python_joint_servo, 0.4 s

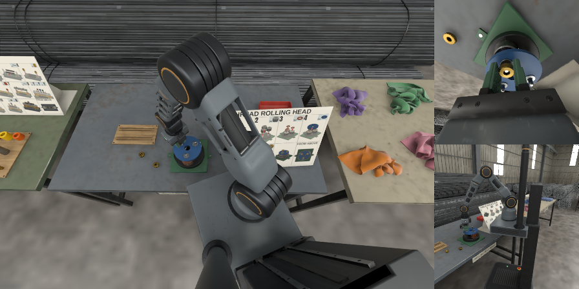R joints -27 35 119 0 26 -1, 405 179 119, 0 0 -100, 47 -88 0, 25. Torso joints 572. Base. Head -20 63. Camera 0 145 800, 43 -16 -89, -34 -94 0
arm.servo_j([-0.478, 0.604, 2.082, 0.003, 0.455, -0.013])
arm.gripper.move(0.025)
torso.move(0.572)
base.move(0.000, 0.000, 0.000)
head.move(-0.351, 1.095)

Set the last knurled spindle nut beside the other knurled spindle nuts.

arm.servo_j([-0.473, 0.604, 2.082, 0.021, 0.458, -1.011])
arm.gripper.move(0.000)
head.move(-0.350, 1.092)
